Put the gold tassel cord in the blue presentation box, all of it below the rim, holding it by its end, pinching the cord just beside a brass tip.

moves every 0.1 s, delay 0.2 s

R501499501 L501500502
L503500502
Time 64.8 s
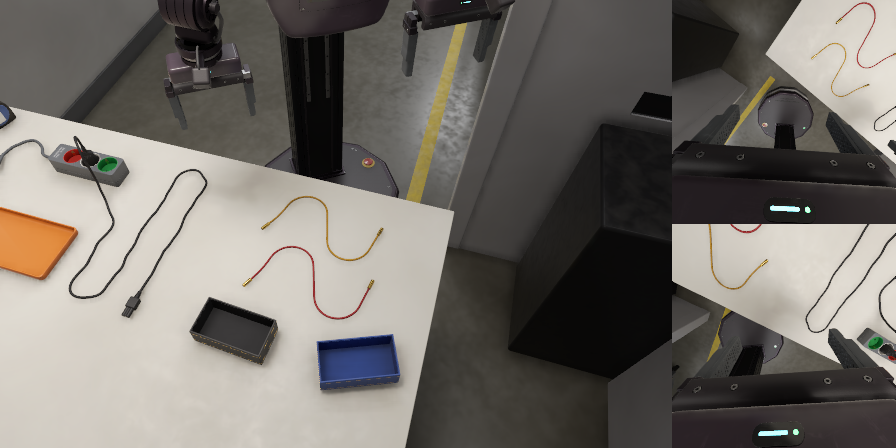C555 R446652414500600500405500470110e393566467 L540621411500600500405500470110e557556487

L506499501
L510499501e499498503
R500499502 L513499501e500497504
L515499501e502500501
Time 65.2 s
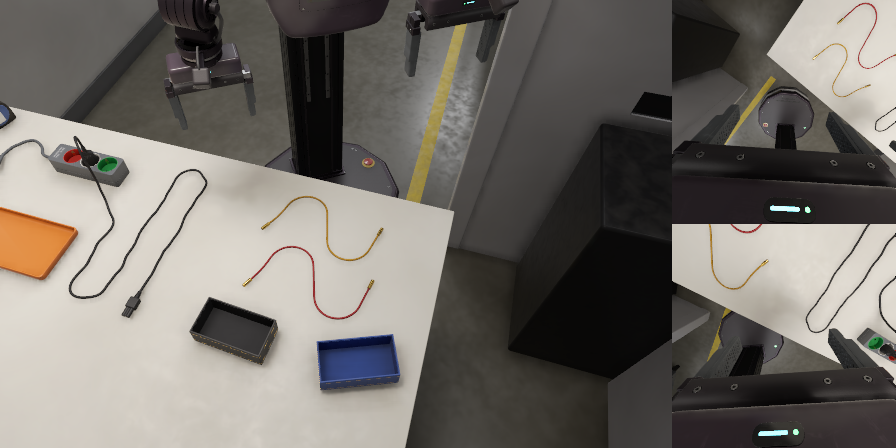C555 R446652414500600500405500470110e393566467 L541621411500600500404500470110e557556487

L516500501e503501499
L516500501e503502499
L515500501e502502499
L514500501
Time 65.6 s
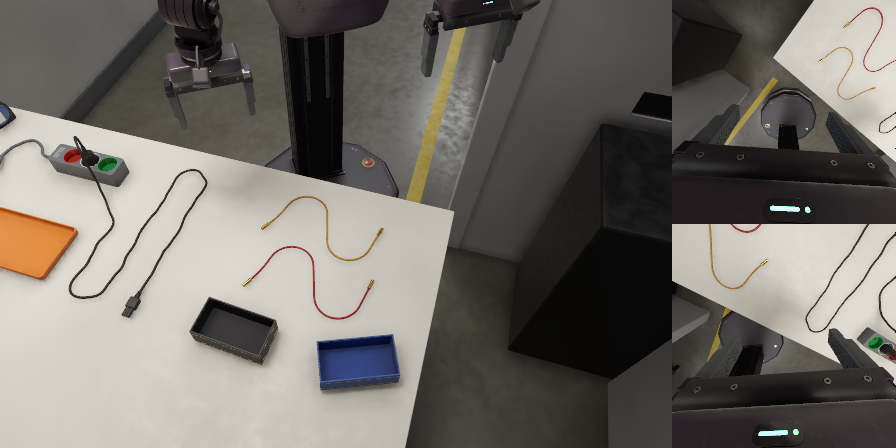C555 R446652414500600500405500470110e393566467 L548620411500600500404500470110e559555489

L512499501
L510499501
L507500501
L504500501
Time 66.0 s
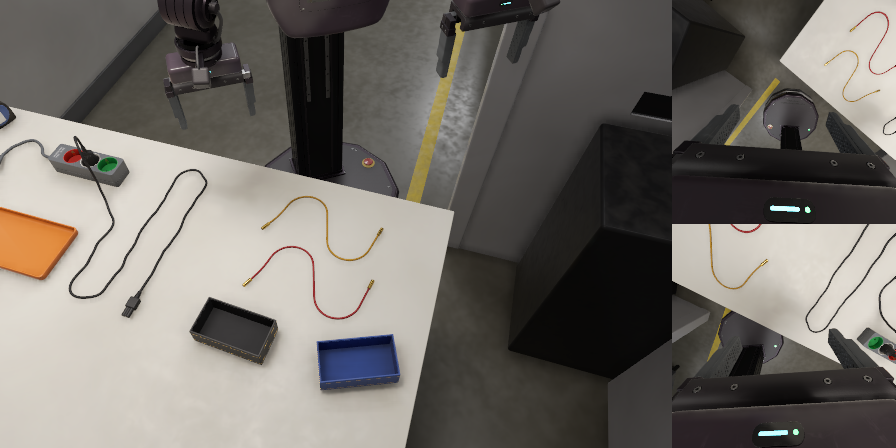C555 R446652414500600500405500470110e393567467 L553621410500600500405500470110e560555490

hold
hold
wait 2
L501499503
L502499504
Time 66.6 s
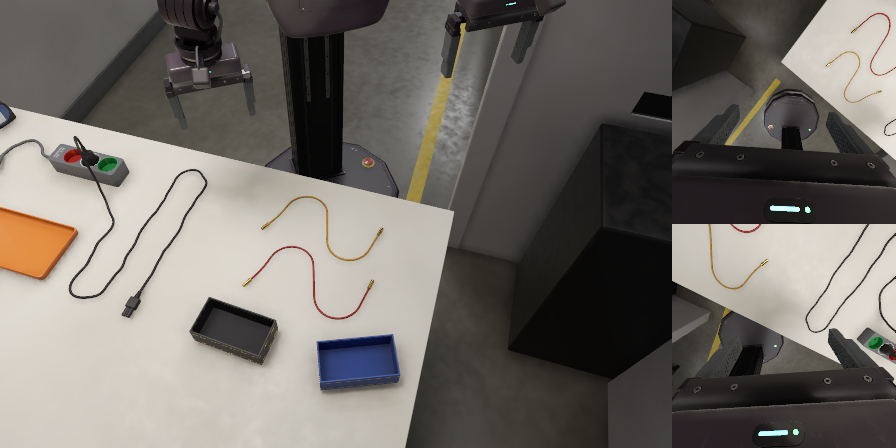C555 R446652414500600500405500470110e393567467 L555621410500600500405500470110e560555490

hold
hold
hold
hold
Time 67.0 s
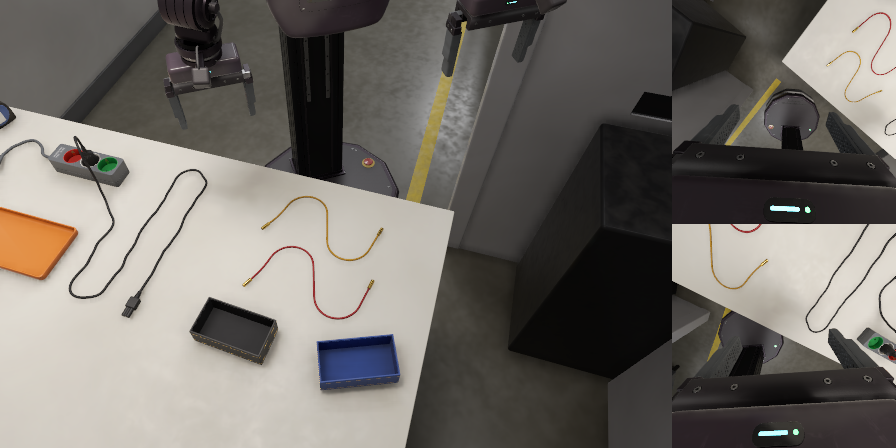C555 R446652414500600500405500470110e393567467 L555620411500600500405500470110e561555490

R500499500
R498498499499500499500
R496498498499501497500
R494497496499501496500
R491496494499501495500
R489497492499501493500
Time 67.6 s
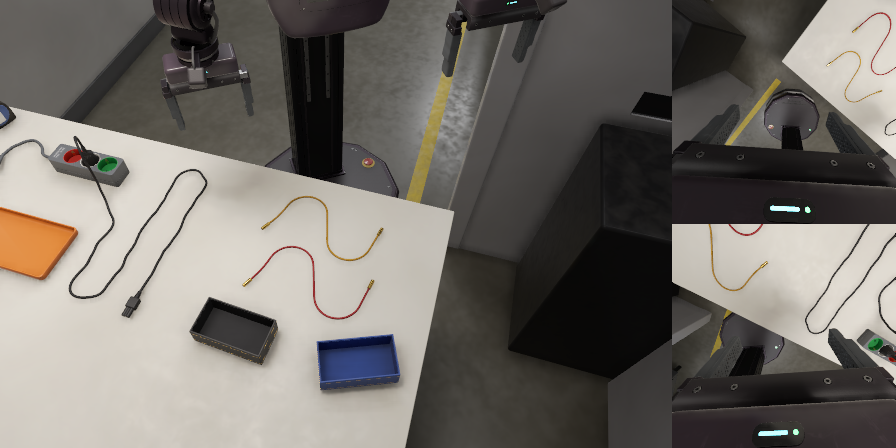C555 R445652413502600500404502471110e391568468 L555620411500600500405500470110e561555490

R487497491498501491500
R486498491498501491500
R486501491498500490500
R486504490497499488500e482524507
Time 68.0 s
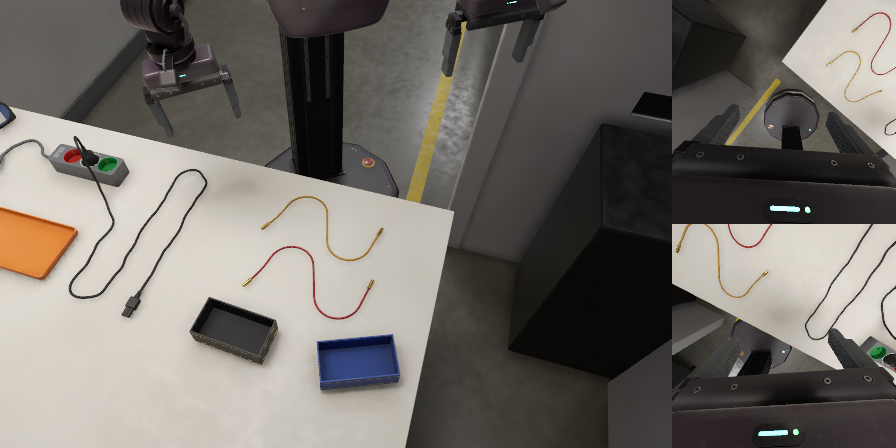C555 R440650409513599498405512472110e384574471 L555620411500600500405500470110e561555490

R487506490497499487500e482527507
R490509491497498487500e483532503
R494514491497496487500e485537499
R498518491497495486500e487540497
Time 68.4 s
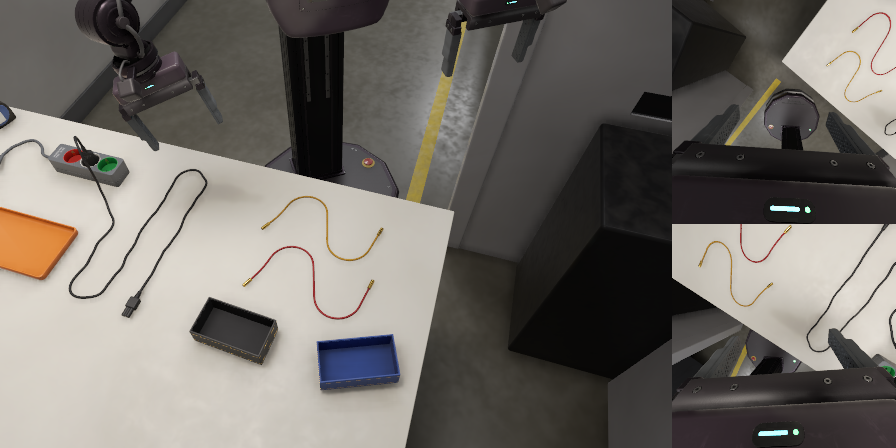C555 R433652404531595495409529471110e375585475 L555620411500600500405500470110e561555490

R504521491497493485500e490543493
R513524492497491486500e494545487
R521527493496489486500e500546482
R530527493495486486500
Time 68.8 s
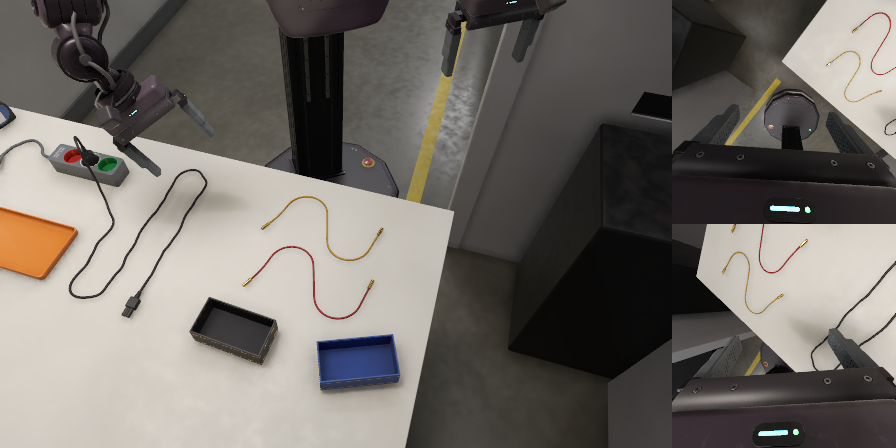C555 R433660399553585495420547462110e369603474 L555620411500600500405500470110e561555490

R539526494494484488500e511544473
R547526497494482489500e517541468
R555522498493480490500e524536464
R559519500492479491500e529530462
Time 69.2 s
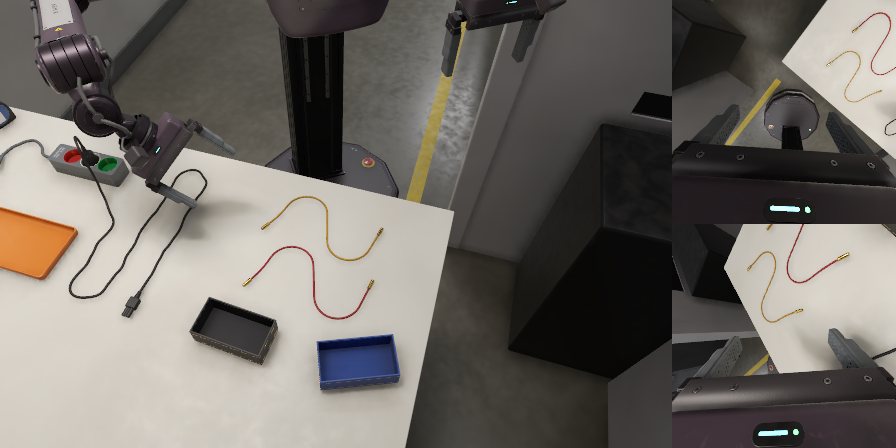C555 R445673395569572503442559444110e371623465 L555620411500600500405500470110e561555490

R562517504490477493500e533521461
R563514507489476495500e537513460
R561510509488475497500e541505461
R557509511486474498500e544499462
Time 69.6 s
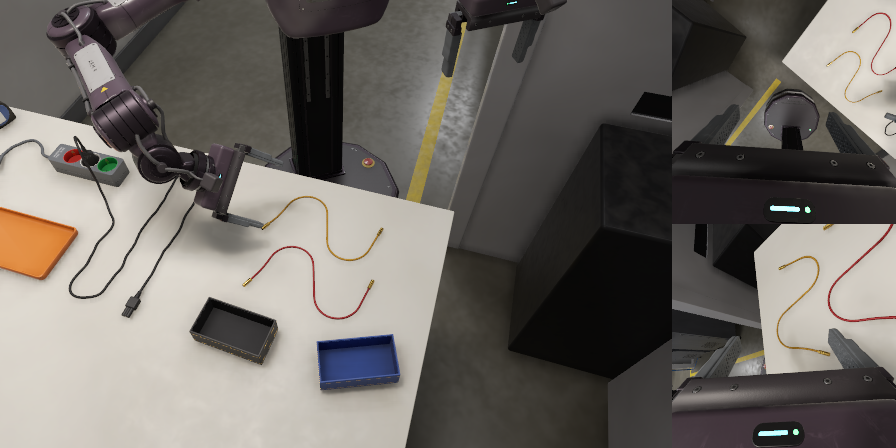C555 R471682395575563520473557422110e383636448 L555620411500600500405500470110e561555490

R553508512485474500500e547492463
R547507511484474502500e548486468
R541505509483474504500e549480473
R534504507483475505500e548475477
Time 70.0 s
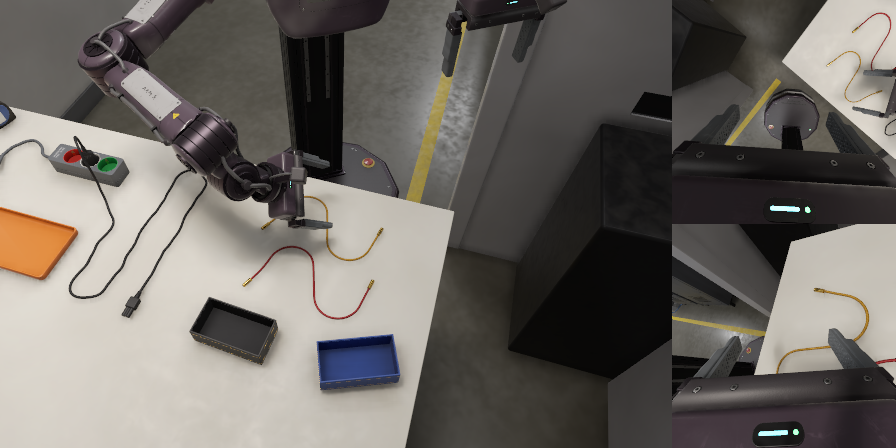C555 R497687400566566536510540409110e403635432 L555620411500600500405500470110e561555490

R526503504483476506500e546473482
R520502499482477507500e544470488
R515500495482478508500e543469491
R510497491483480508500e540471496
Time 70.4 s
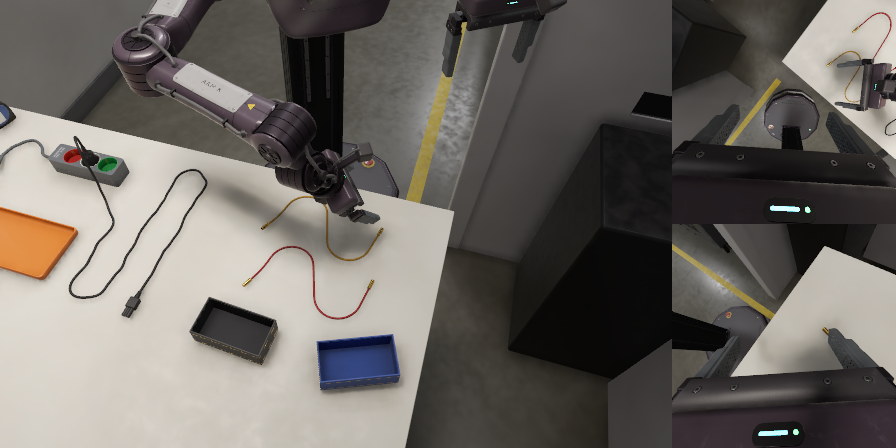C555 R513690402546580540545518412110e423625422 L555620411500600500405500470110e561555490

R507494488484482509500e537472499
R504493486484484509500e534474502
R502491485485485508500e530477504
R500489484487487508500e527478506
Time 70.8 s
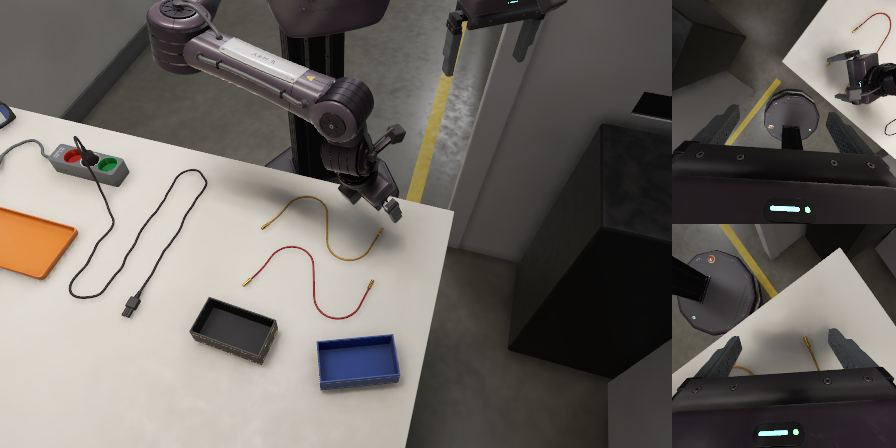C555 R517689399527592530567505426110e440612420 L555620411500600500405500470110e561555490

R498488485488489508500e525480507
R498488486490491507500e521485507
R499489488492493505500e517489506
R499491491493494504500e514491505
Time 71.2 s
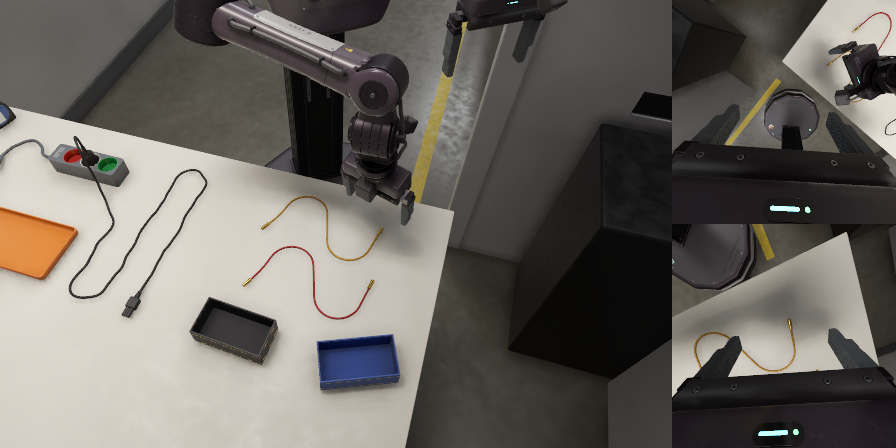C555 R518685391508599511583500444110e451601422 L555620411500600500405500470110e561555490

R499493494495496503500e511494504
R499496497497498502500e508497503
hold
hold
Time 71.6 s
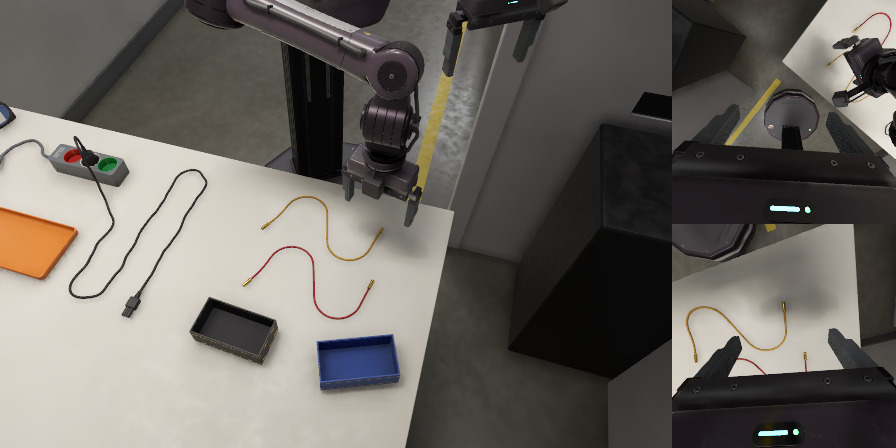C555 R518681386501600502588500452110e456596425 L555620411500600500405500470110e561555490

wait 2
R499499502
R499498503
hold
R499499502
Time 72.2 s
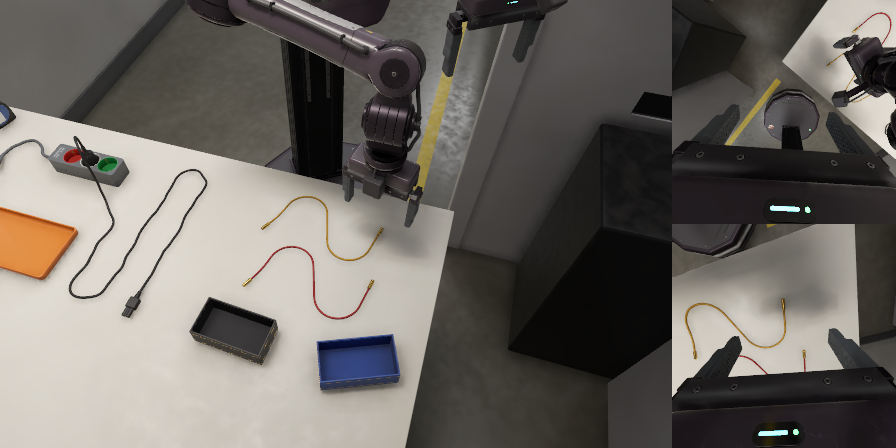C555 R518681385500600500588500453110e456596425 L555620411500600500405500470110e561555490

hold
hold
R499508501500500500460e504502500
R499517501500500500460e505504500
R500526501500500500460e505511498
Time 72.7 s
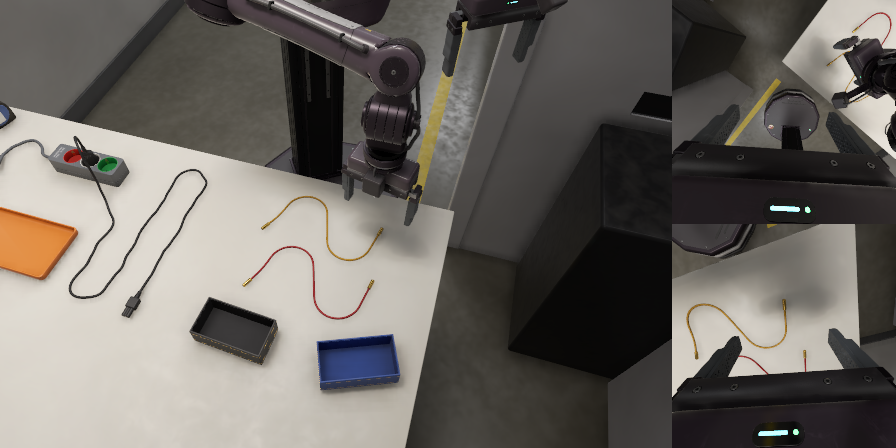C555 R518680386500600500588500453110e456596425 L555620411500600500405500470110e561555490

R500533501500500500460e505519496
R499532501500500500460e504520496
R499526501499500500460e505515498
R500518501499500499469e504513498
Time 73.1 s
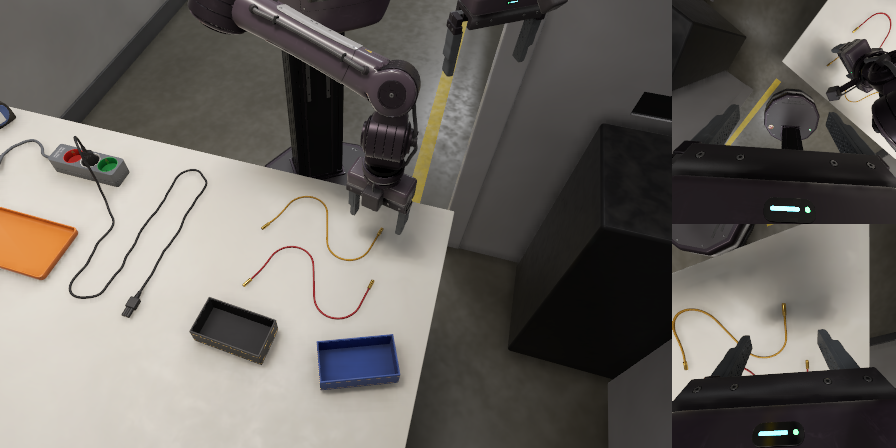C555 R518692386500600500588500453076e457600424 L555620411500600500405500470110e561555490

R500512501e502513498
R499506501
hold
hold
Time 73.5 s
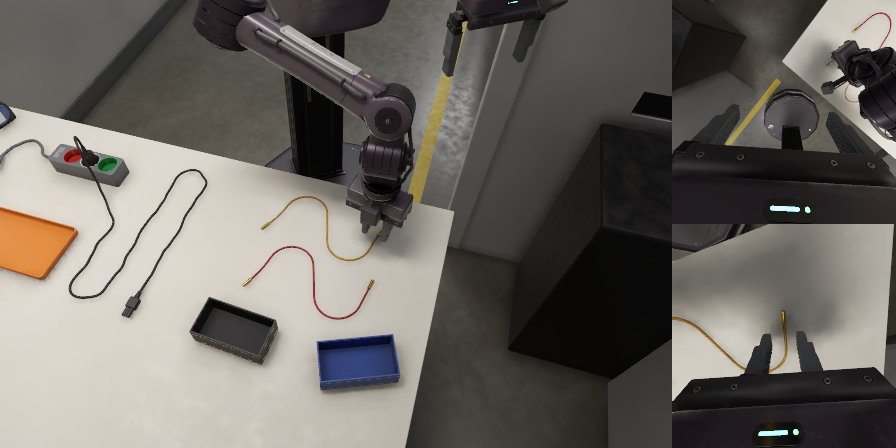C555 R518701386500600500588500453030e457605423 L555620411500600500405500470110e561555490

hold
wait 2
R500501501
R500504502
R500505502500501500500
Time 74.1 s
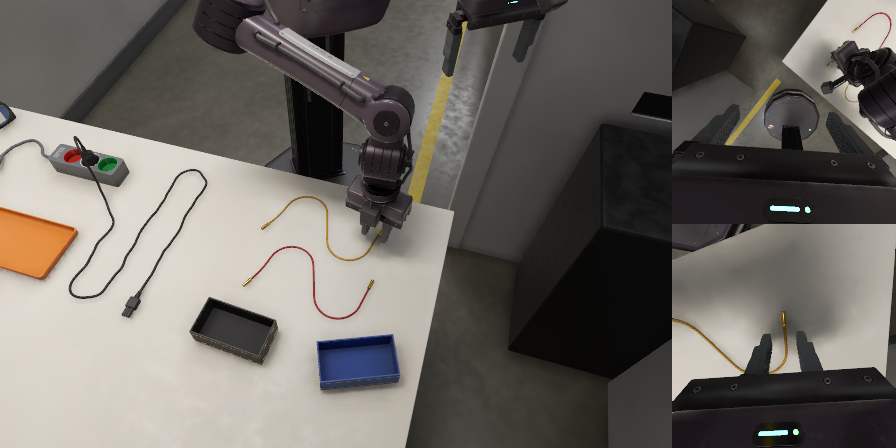C555 R518701386500600500588499453030e457606423 L555620411500600500405500470110e561555490

R500505502
R500505502
R500505501
R500504501
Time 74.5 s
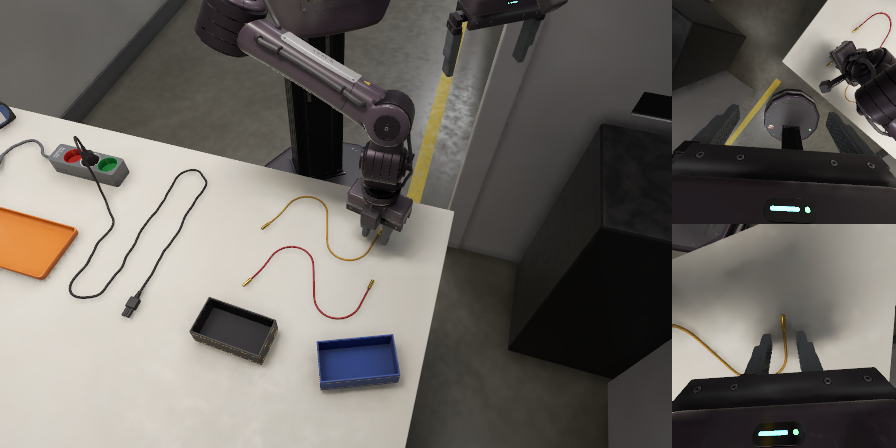C555 R518704386500600500588500452030e458607423 L555620411500600500405500470110e561555490

R499504501
R499505501
R499499501
hold
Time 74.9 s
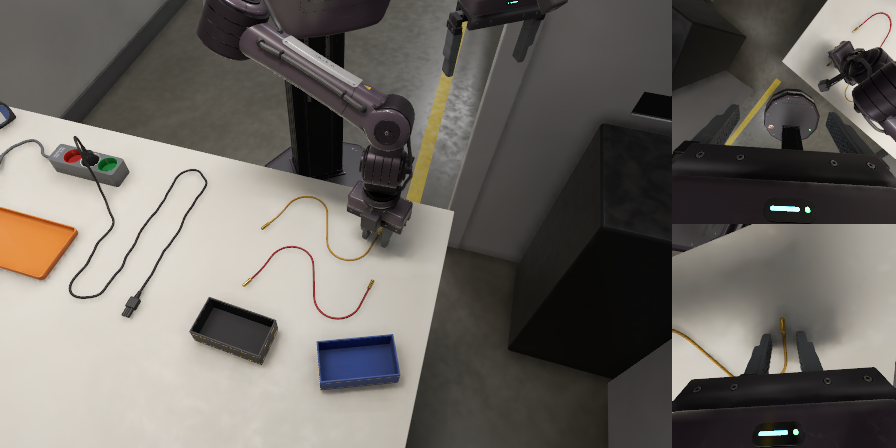C555 R518706386500600500588500452030e458609423 L555620411500600500405500470110e561555490

hold
hold
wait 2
R500499501500500500470
hold
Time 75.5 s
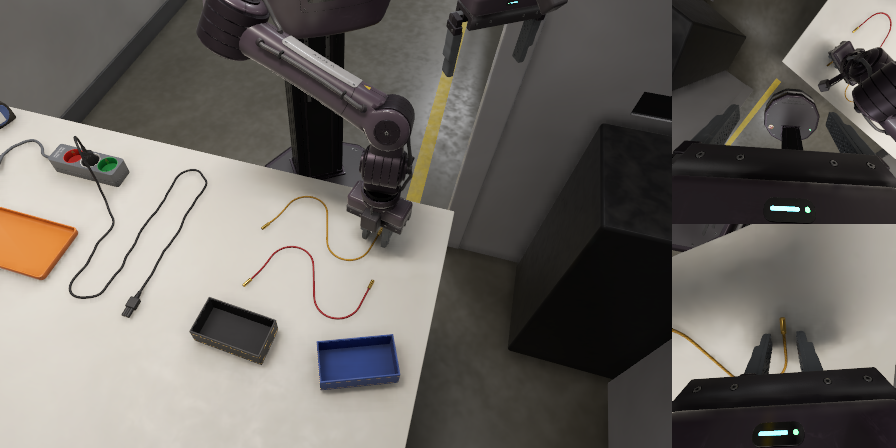C555 R518706386500600500588500452030e458609423 L555620411500600500405500470110e561555490

hold
hold
hold
R499499501
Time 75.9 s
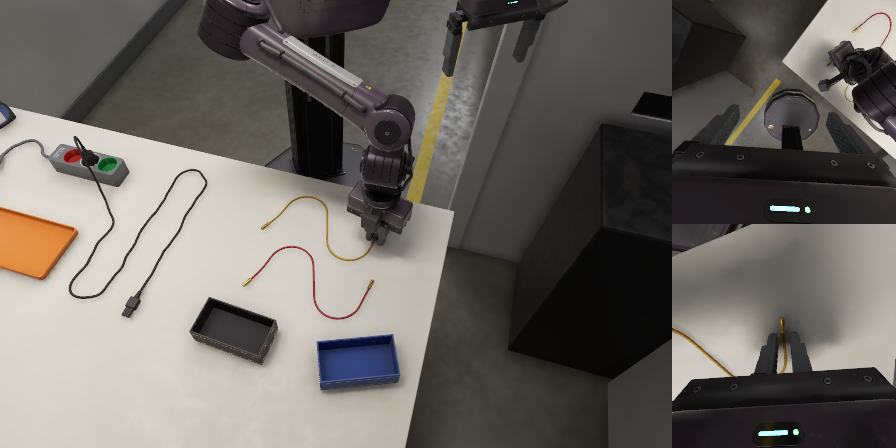C555 R518706386500600500588500452008e458609423 L555620411500600500405500470110e561555490

hold
hold
R499491501
R497481502499500499500
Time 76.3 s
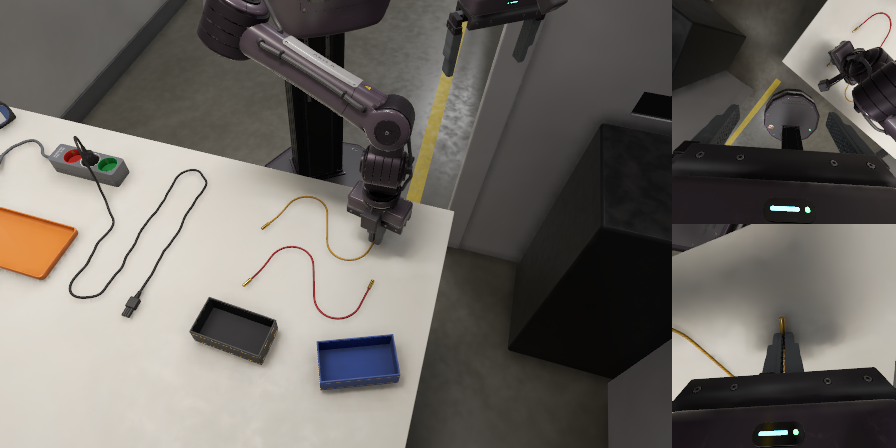C555 R518706386500600500588500452002e458609423 L555620411500600500405500470110e561555490

R490470503499502497500
R482461505498503496500
R472451507498504495500
R464443510498506494500
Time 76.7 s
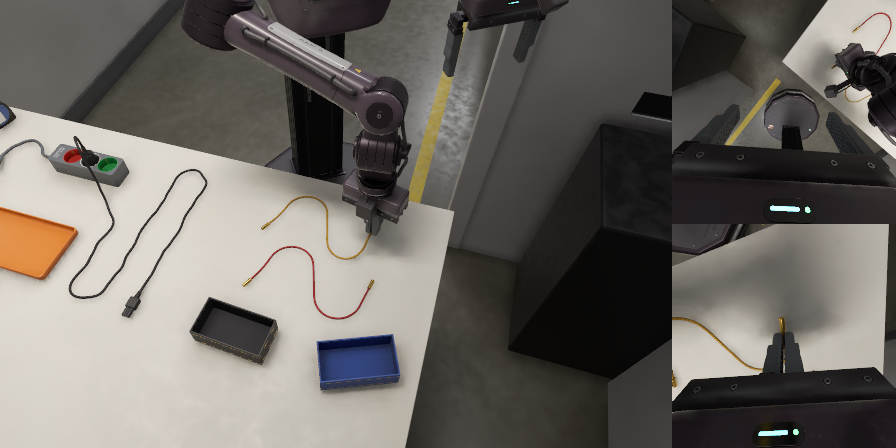C555 R516696386503600498587496450002e453604422 L556620411500600500405500470110e561555490

R458440511498507492500e439467517
R454439511498507492500e437469525
R451439512498508491500e436477532
R451440512498509490500e439485537
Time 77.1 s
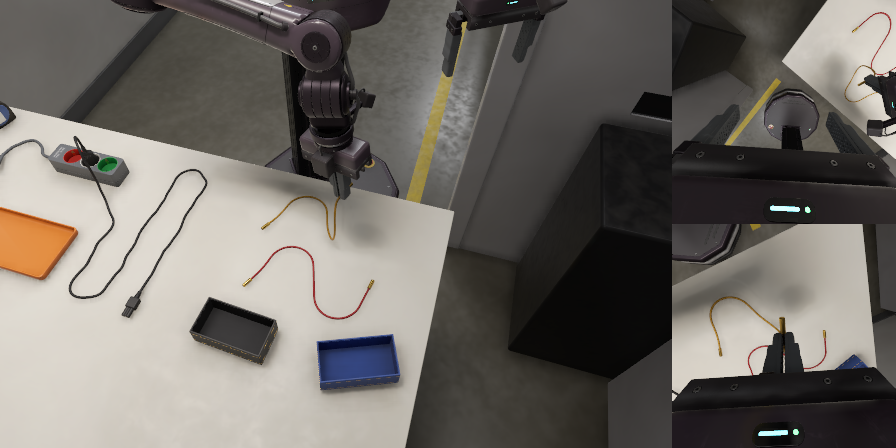C555 R499671390514599493581485443002e427591426 L555620411500600500405500470110e561555490

R454440511498509489500e445489542
R457440509498509488500e453497540
R463439508499510487500e463500537
R471439506499510487500e473502531
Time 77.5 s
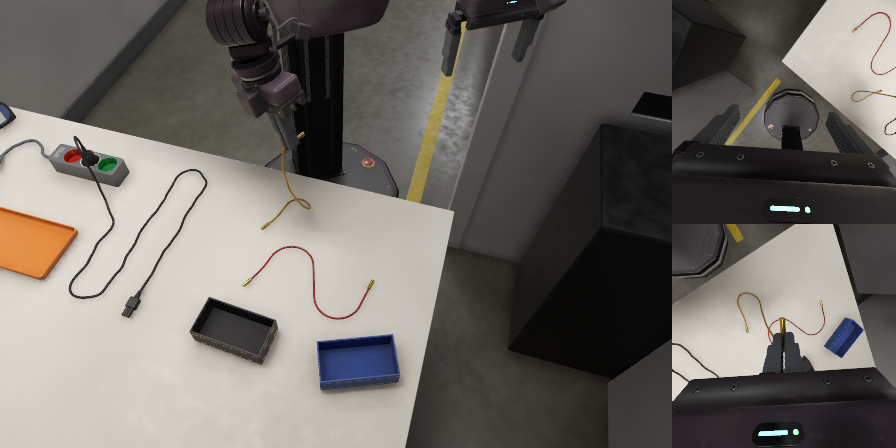C555 R478644394529595486568469434002e398584443 L555620411500600500405500470110e561555490

R482439504499510487500e483502521
R491440501499510486500e491500513
R498445498499510485500e496498508
R503451495500509485500
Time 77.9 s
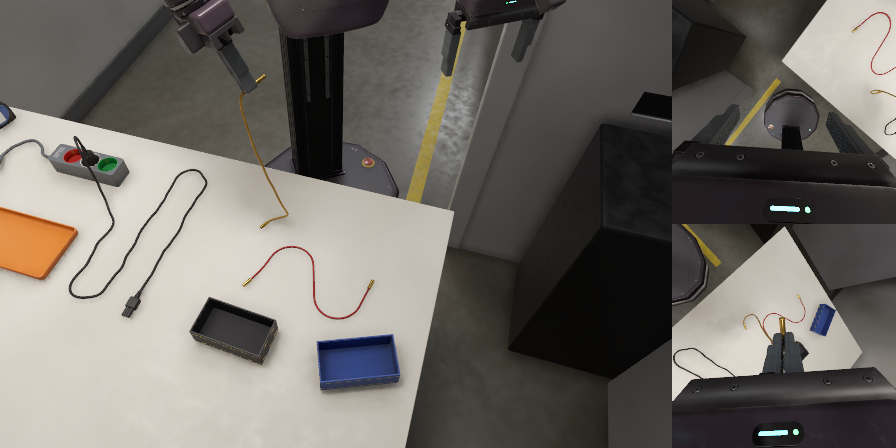C555 R466617396545586478549455425002e384585457 L555620411500600500405500470110e561555490

R506455491500509485500
R509460488500508485500
R512464485500508485500
R514468481500507485500
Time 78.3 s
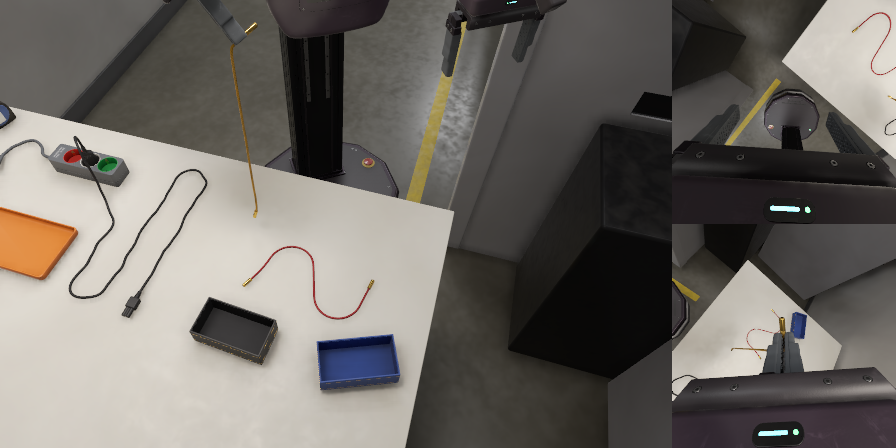C555 R467596392560574471527447420002e383585459 L555620411500600500405500470110e561555490

R518475476500506486500
R521481471500506487500
R525484465500506487500
R528486461500505487500
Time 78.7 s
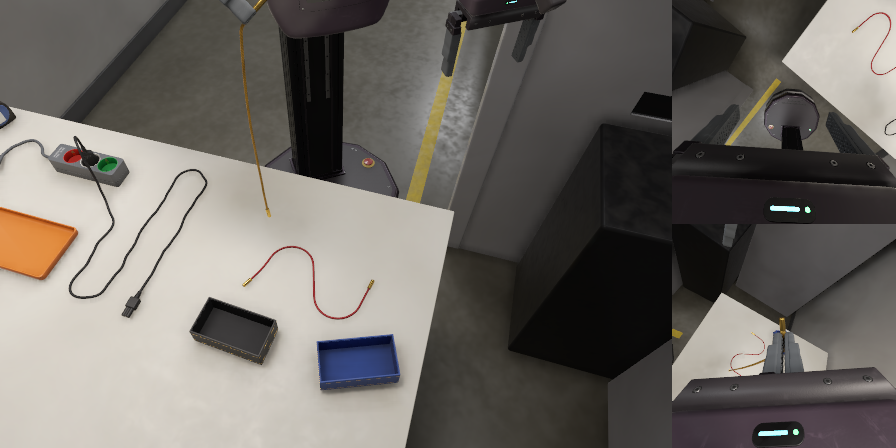C555 R474583382572560465506444417002e385585456 L555620411500600500405500470110e561555490

R530488458500504488500
R532492456500504490500e526495477
R533496455499504491500e530495476
R533500456499503492500
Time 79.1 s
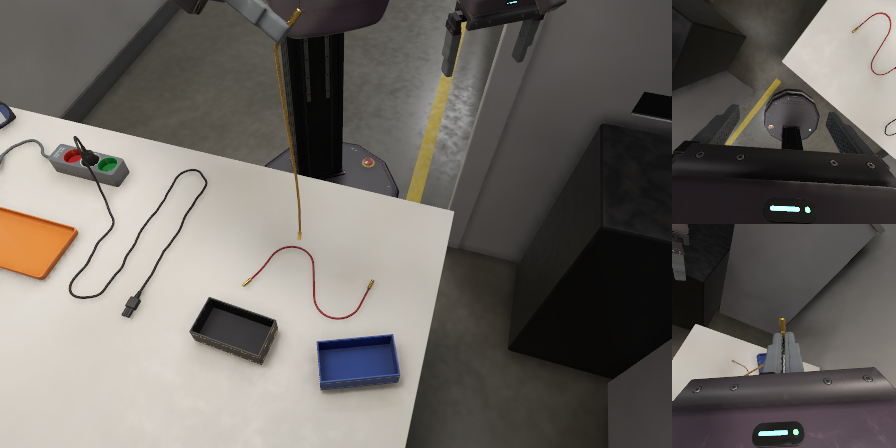C555 R487578364579547461490446416002e392584448 L555620411500600500405500470110e561555490

R532505457499502494500
R530509459499502496500
R528512464499501497500
R525514469
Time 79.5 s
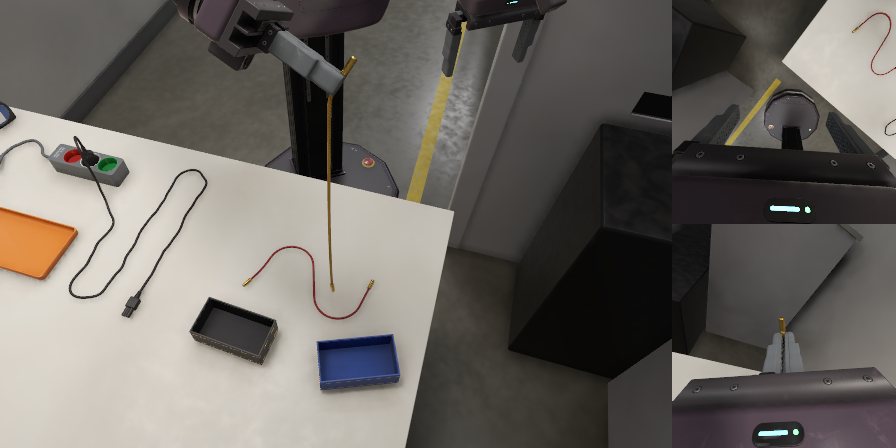C555 R500578346582539458483447417002e407583438 L555620411500600500405500470110e561555490

R520515475499501500500
R516515480
R513513485
R511512489499500501500
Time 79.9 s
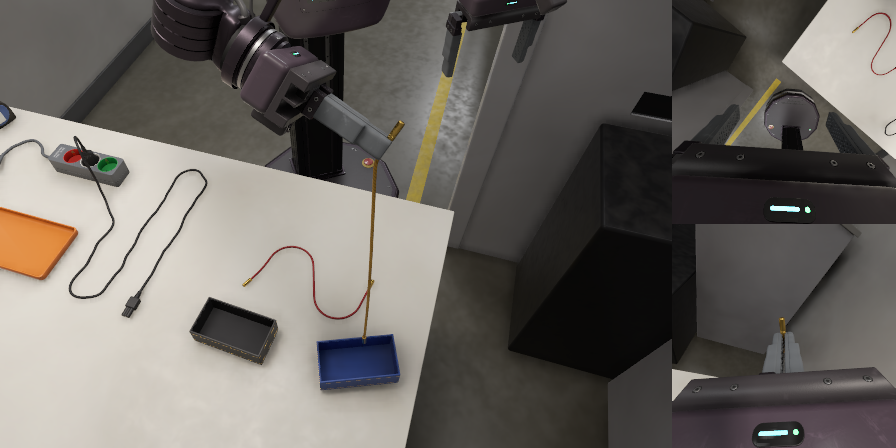C555 R511585331583537457480447417002e423585430 L555620410500600500405500470110e561555490

R508508492
R505505495
R503501499
hold
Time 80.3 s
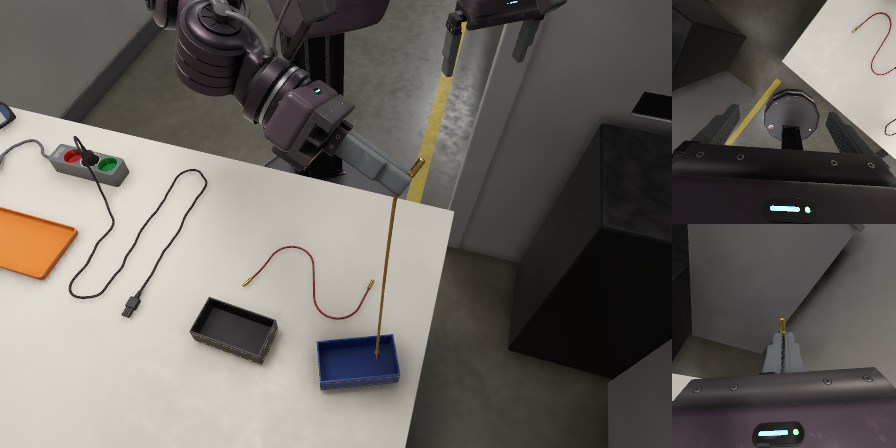C555 R516590324582537457481447418002e432587427 L555620411500600500405500470110e561555490

hold
hold
R500500502
hold
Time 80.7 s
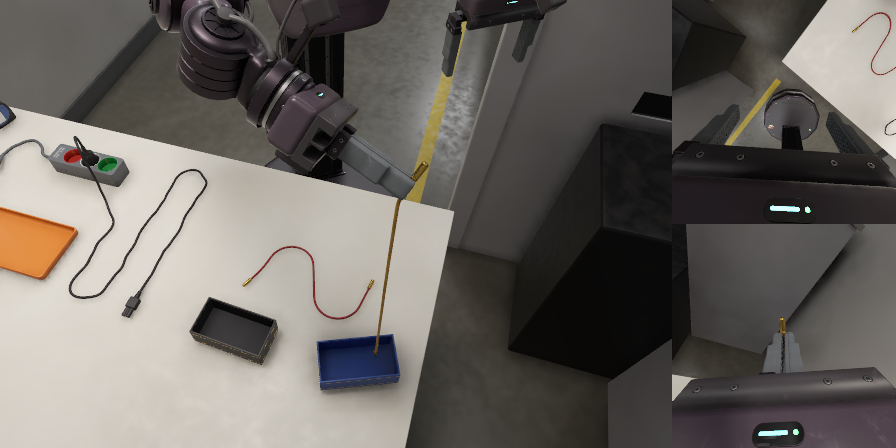C555 R516590324582537457481446418002e434587427 L555620411500600500405500470110e561555490

hold
hold
hold
hold
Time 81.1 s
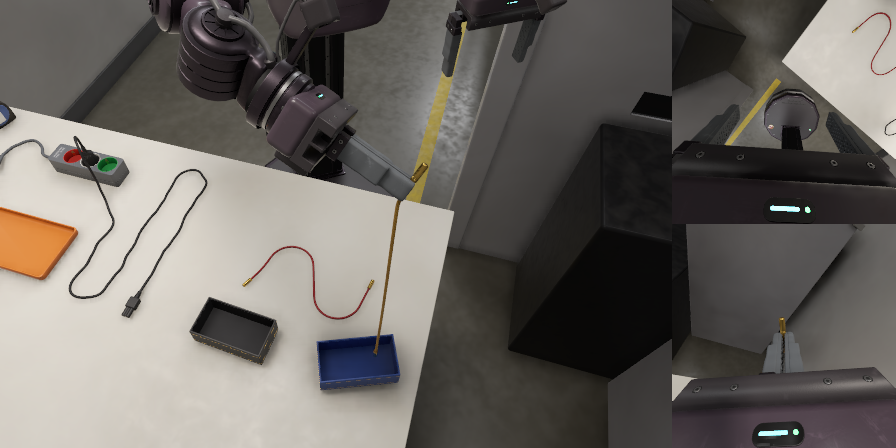C555 R516591323582537457481446418002e434588427 L555620411500600500405500470110e561555490

hold
hold
hold
hold
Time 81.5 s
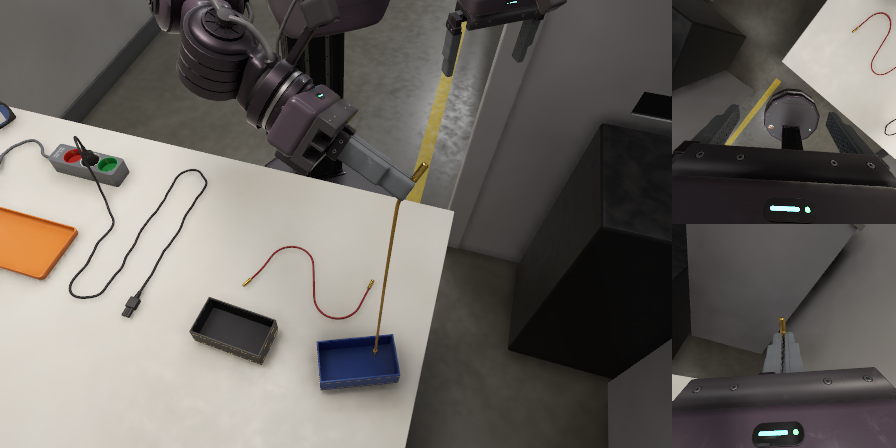C555 R516591323582537457481446418002e434588427 L555620411500600500405500470110e561555490

hold
hold
hold
R500506503
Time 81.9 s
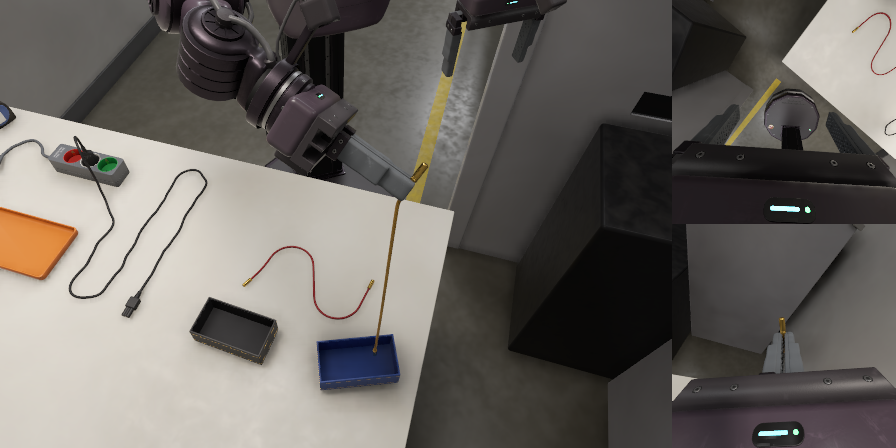C555 R516591323582537457481446418002e434588427 L555620411500600500405500470110e561555490

R500514503
R499522503
R497527504500501501500
R491530504500501503500
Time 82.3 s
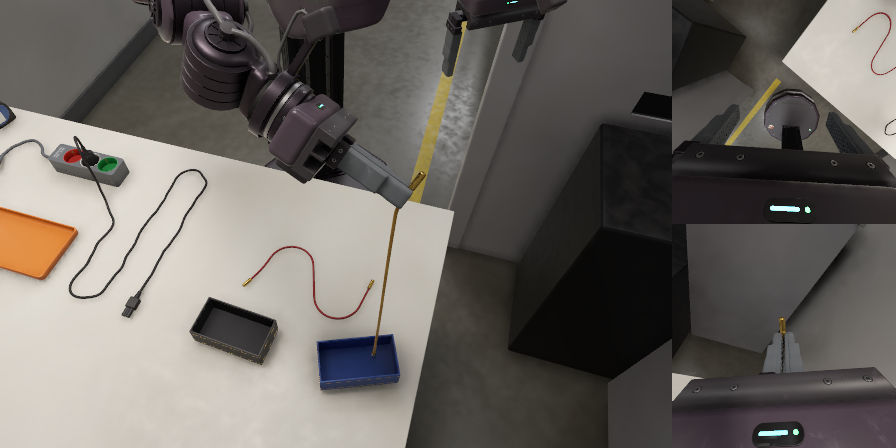C555 R516595324582537456481446418002e432589426 L555620411500600500405500470110e561555490

R485529504500500504500e485507501
R480530502501500504500
R479529500501501505500
R482530497501501506500
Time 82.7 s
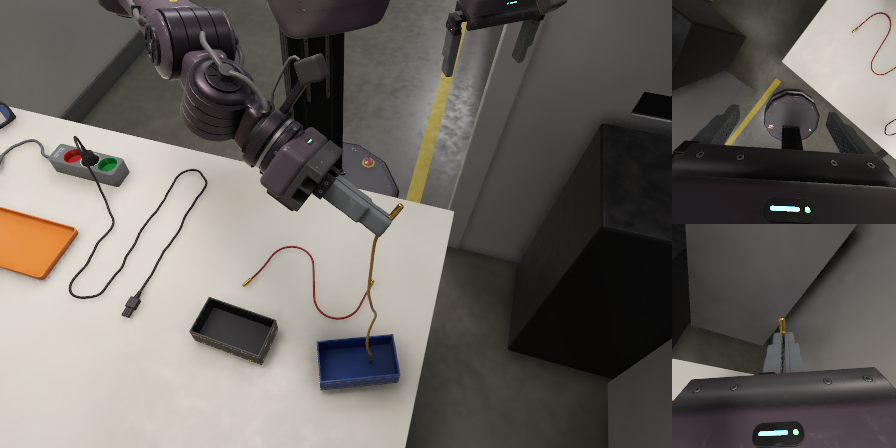C555 R511609324580541456482446418002e423593426 L555620411500600500405500470110e561555490

R487530496501501506500
R497529496501501506500
R507530497501502507500
R517530500501502507500
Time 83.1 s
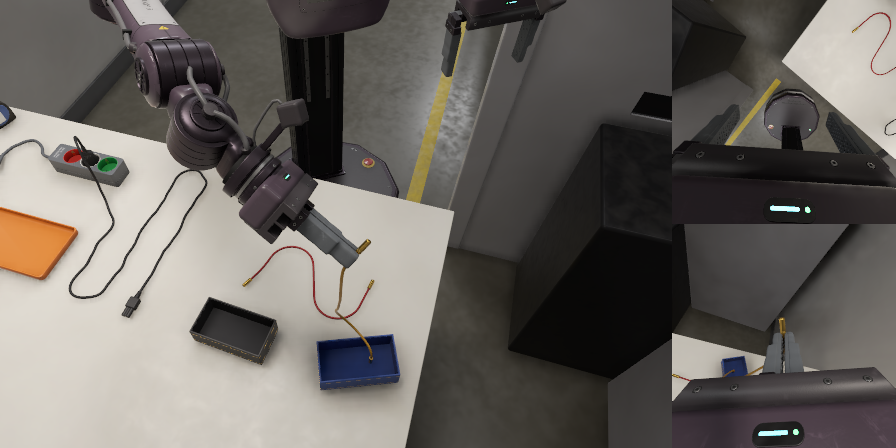C555 R504622322576548455485446417002e420596426 L555620411500600500405500470110e561555490

R524529502501502507500
R526529504501502508500
R525529506501501508500
R518529507501501508500
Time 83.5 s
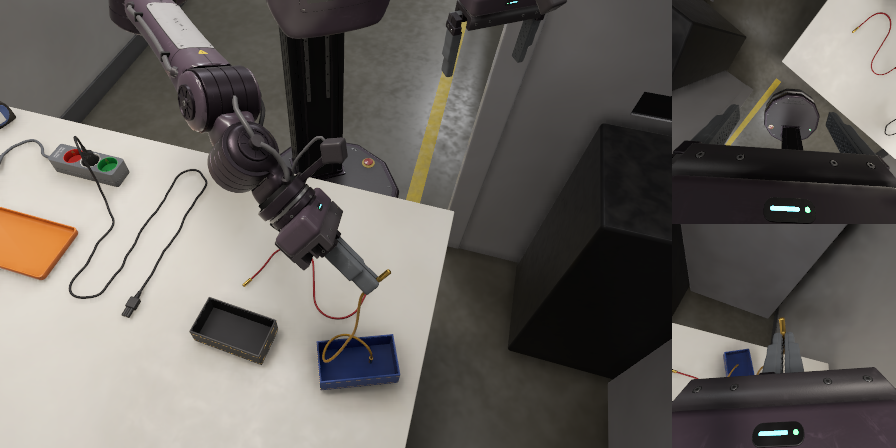C555 R512636321569557454489446417002e427599423 L555620411500600500405500470110e561555490

R510529507500502508500e517503498
R500529507501502508500
R490528505501502507500
R482530503501501507500
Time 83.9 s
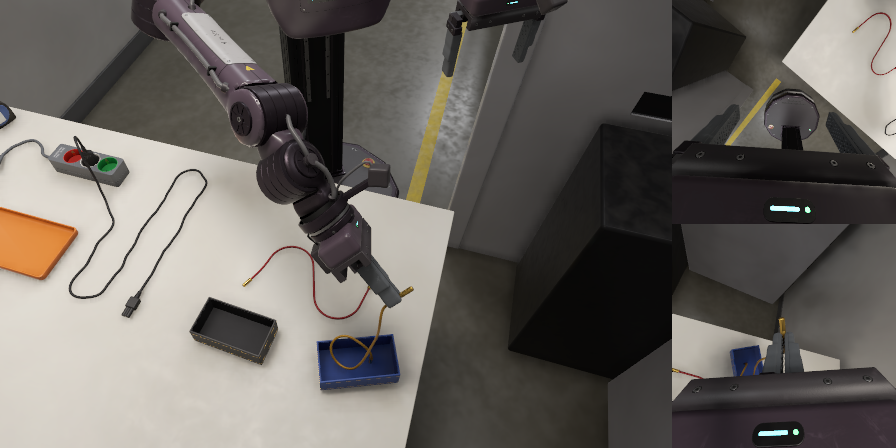C555 R519650324560565454494446416002e435600422 L555620411500600500405500470110e561555490

R477530501501501507500
R476530499501502507500
R479529497501501507500
R486529496501501507500
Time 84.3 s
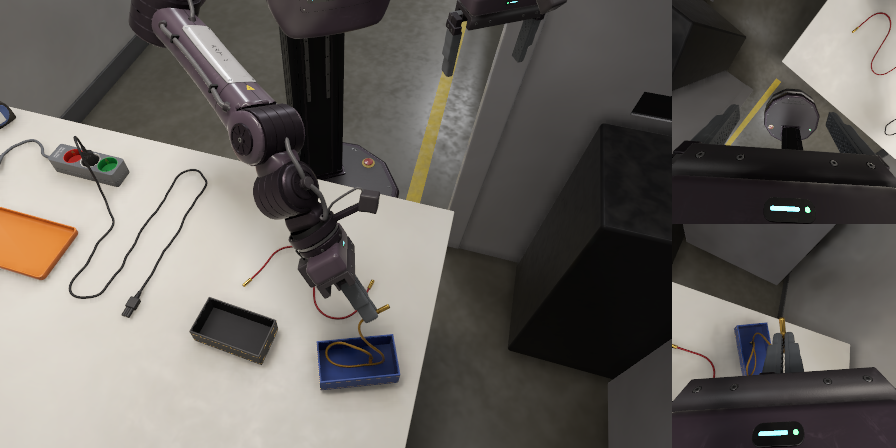C555 R510664324551572454498447415002e434602422 L555620411500600500405500470110e561555490

R493529496501502506500
R500529495500502506500
R505529493500501505500
R509529494500501504500
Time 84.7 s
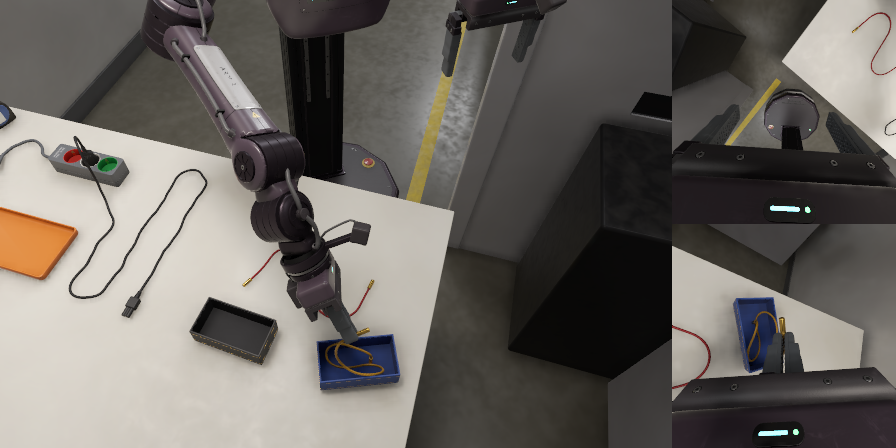C555 R505677321543578454502448414002e438607420 L555620411500600500405500470110e561555490

R511528497500501504500
R512525501
R511521504500500502500e530524507
R508518505e522520508
